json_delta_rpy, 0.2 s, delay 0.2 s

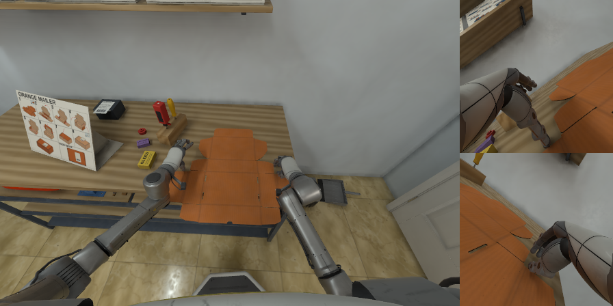R 594 -251 824, 46 3 -89, 89 7 46, 18, tips 16 33 134, 25 68 136, 6 67 135, -11 68 131. L 667 169 854, 61 -17 -77, -74 22 -64, 104, tips 8 14 132, 25 -112 135, 6 -113 135, -11 -113 131. Base. Head -3 50. Camera 130 -3 1505, 64 -3 -77, -5 -100 0

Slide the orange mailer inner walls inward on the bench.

{"right": {"position": {"x": -11.9, "y": 8.7, "z": 29.5}, "grip": 0.34, "thumb": {"thumb_x": 1.6, "thumb_y": 9.1, "thumb_z": -1.1}}, "left": {"position": {"x": -16.0, "y": -5.4, "z": 26.7}, "thumb": {"thumb_x": 1.3, "thumb_y": -9.0, "thumb_z": 3.5}}}
